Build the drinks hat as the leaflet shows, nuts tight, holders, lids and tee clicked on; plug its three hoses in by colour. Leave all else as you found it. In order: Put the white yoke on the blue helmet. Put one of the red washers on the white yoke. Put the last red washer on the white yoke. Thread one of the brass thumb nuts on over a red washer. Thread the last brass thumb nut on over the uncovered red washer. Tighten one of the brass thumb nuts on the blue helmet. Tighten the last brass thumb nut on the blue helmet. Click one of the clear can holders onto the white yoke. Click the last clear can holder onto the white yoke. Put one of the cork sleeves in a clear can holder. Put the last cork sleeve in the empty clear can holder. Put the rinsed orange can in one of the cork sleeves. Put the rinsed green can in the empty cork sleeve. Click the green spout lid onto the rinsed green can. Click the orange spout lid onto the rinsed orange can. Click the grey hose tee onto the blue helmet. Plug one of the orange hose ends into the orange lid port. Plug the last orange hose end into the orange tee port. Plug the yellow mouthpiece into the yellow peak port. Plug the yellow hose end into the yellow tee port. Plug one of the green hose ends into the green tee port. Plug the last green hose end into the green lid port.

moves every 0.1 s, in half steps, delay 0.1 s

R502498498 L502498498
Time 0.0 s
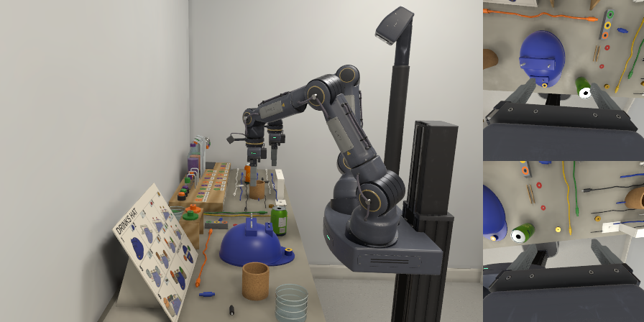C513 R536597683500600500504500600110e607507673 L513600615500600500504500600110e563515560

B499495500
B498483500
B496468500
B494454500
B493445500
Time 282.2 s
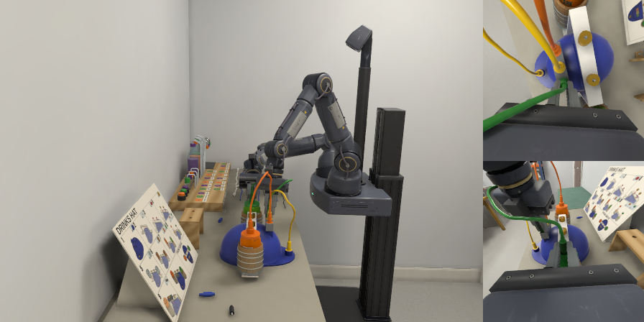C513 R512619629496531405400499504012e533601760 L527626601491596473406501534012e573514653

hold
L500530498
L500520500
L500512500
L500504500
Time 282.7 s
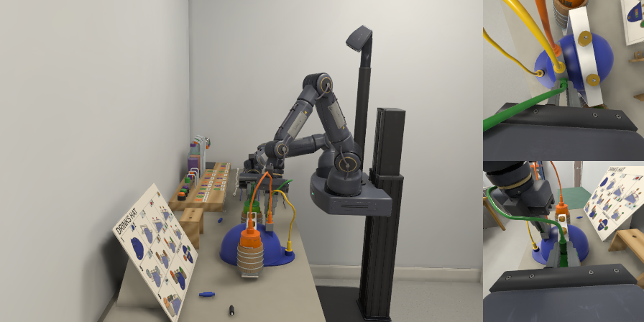C513 R512619629496531405400500504012e533601760 L527626601491596472406501534012e573514653

L500500500
hold
hold
hold
L502498502
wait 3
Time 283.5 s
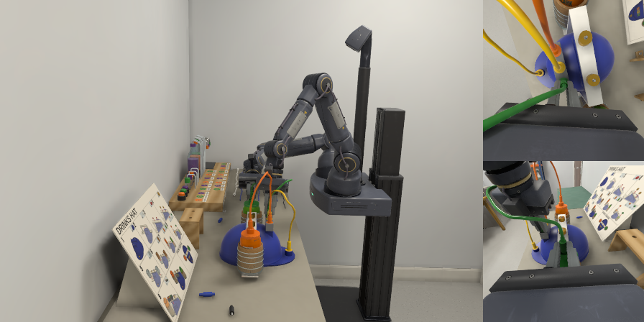C513 R512619628496531405400500504012e533601760 L527626601491596473406501534012e574514653

L502498502500500500512
hold
hold
hold
hold
L504494503
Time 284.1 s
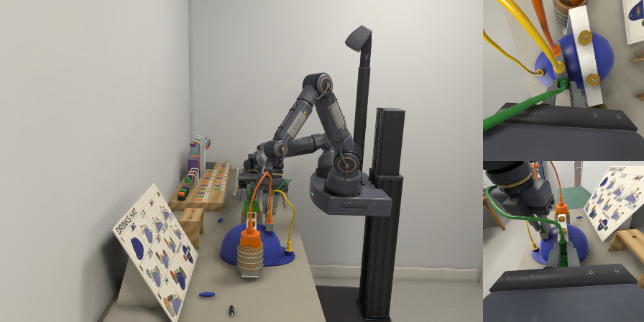C513 R512619628496531405400500504012e533601760 L527626601492596473406501534024e574514653

L504490503
L504488503
L501488504
L503486505
L503486505
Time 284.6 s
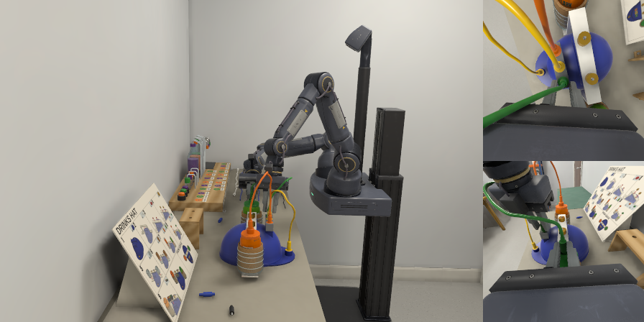C513 R512619628496531405400500504012e533601760 L527624601492596473406501534024e575513653

L503486505
L503486505
L503486505
L503486505
L503486505
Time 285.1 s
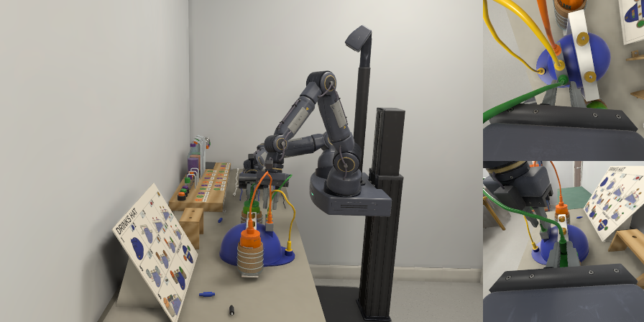C513 R512619628497531405400500504012e533601760 L528621602492596474406501534024e577512654

L503486505
L503486505
L503484505
L503486505
L503486505
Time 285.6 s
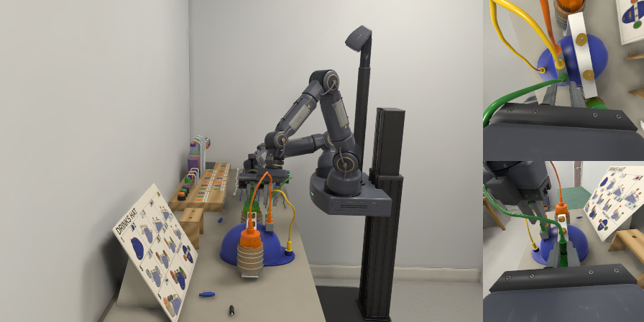C513 R512619628496531405400500504012e533601760 L528618603492596474406501534024e580510654

L501488506
L499486508
L499488506
L499486506
L497488508
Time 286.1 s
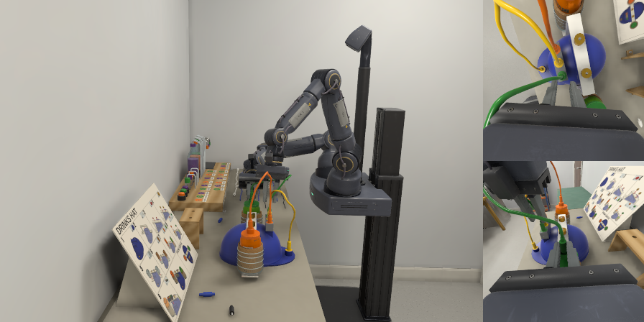C513 R512619628496531405400500504012e533601760 L528616604492596474406501534024e582510655

L497488508
L497490508
L497488508
L497488508
L497490506
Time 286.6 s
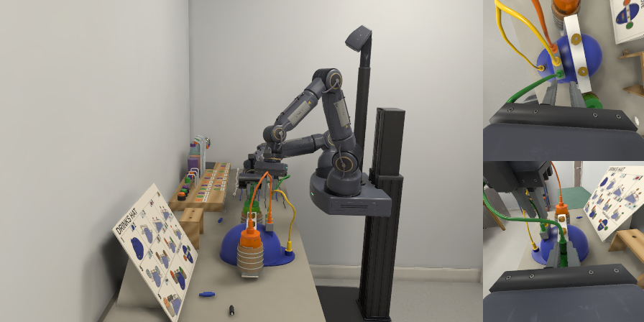C513 R512619628496531405400500504012e533601760 L526613605492596474406501534024e583509656

L499494504
hold
hold
L505478507
L506458513
L508446515
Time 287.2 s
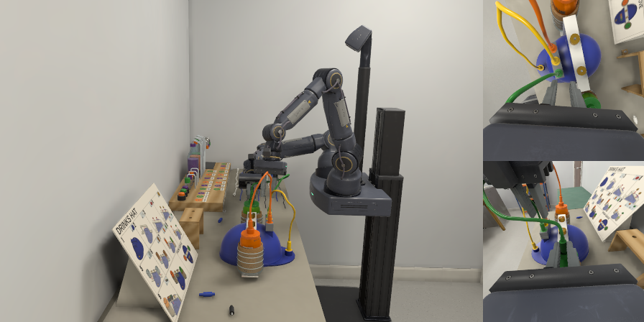C513 R512619628497531405400500504012e533601760 L526611606492596474406501534024e585508656

R502498502500500500511 L507446517
L508446515
R503498505 L507446517500500500503
R505492521 L511442520
R504486541 L517440523500500500511
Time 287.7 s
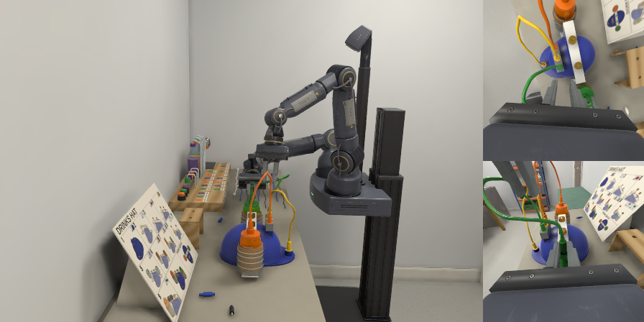C513 R512619629497531405400500504019e533601761 L527597610491596474406501534024e597506654

R504480553 L531436531
R505480558500500500503 L543438537500500500505
R507474560 L543450533
R506468566500500500509e500488561 L535460524
R504458574 L522476516
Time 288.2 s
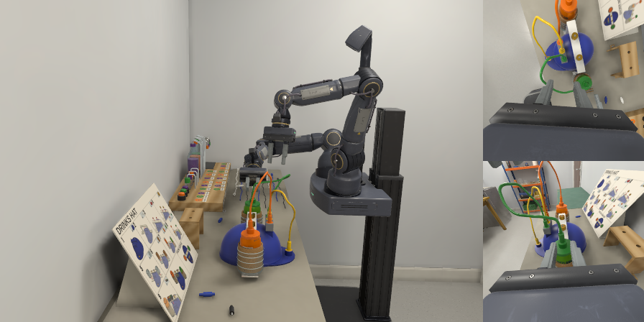C513 R513614641496531405400500504026e532597774 L534582617491596474406500535040e617512633

R506454578500500500505 L511490510
R506456566
R506468550 L502498502
R504482527
hold
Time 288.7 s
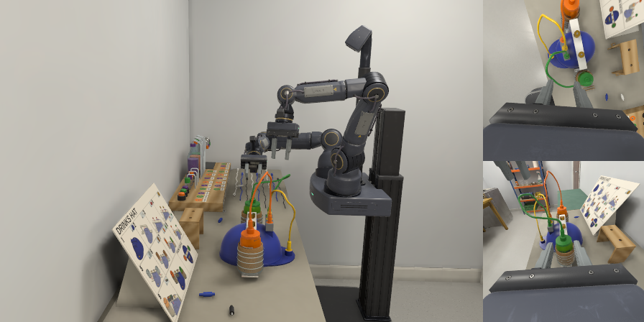C513 R513605658496531405400500504040e533591790 L537579619491596474406501534040e620514630

hold
hold
L506484513
L510468526
L514454537
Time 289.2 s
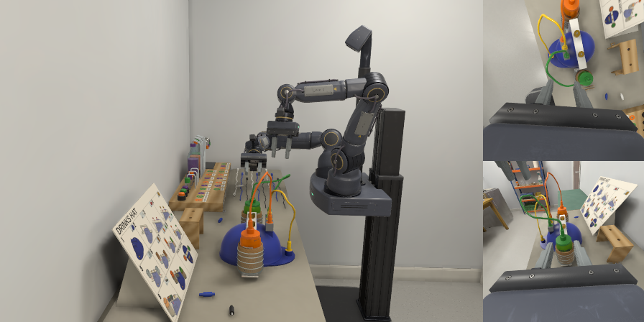C513 R513604659496531405400500504040e533591791 L537577620491596474406501534040e620514629

L516450541
L514454539e500506490
L509466530
L506482515
hold
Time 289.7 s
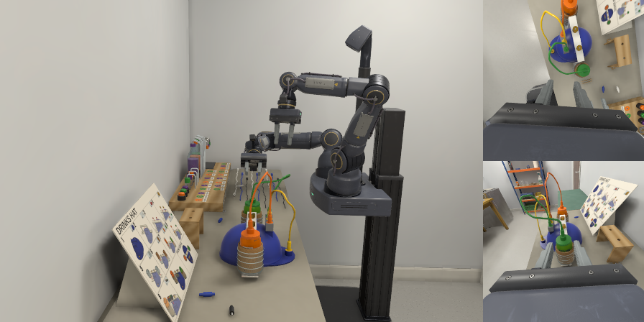C513 R513604659496531405400500504040e533591791 L539567629491596474406501535040e621516626

L504498503
hold
hold
hold
hold
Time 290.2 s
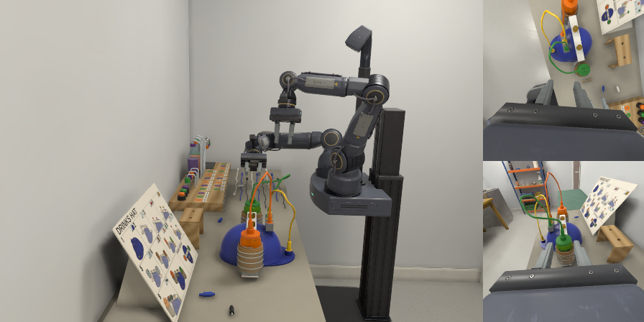C513 R513604659496531405400500504040e533591791 L540567629491596474406501534040e621516626

hold
hold
hold
hold
hold
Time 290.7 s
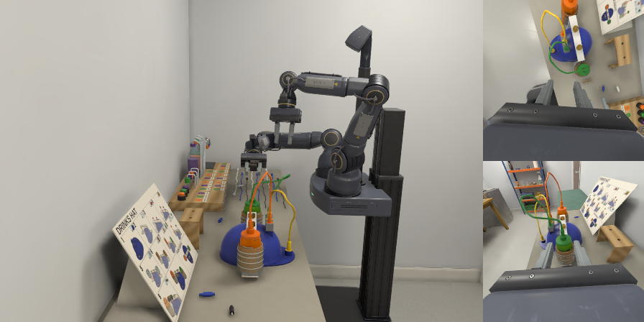C513 R513604659496531405400500504040e533591791 L540567629491596474406501534040e621516626

done
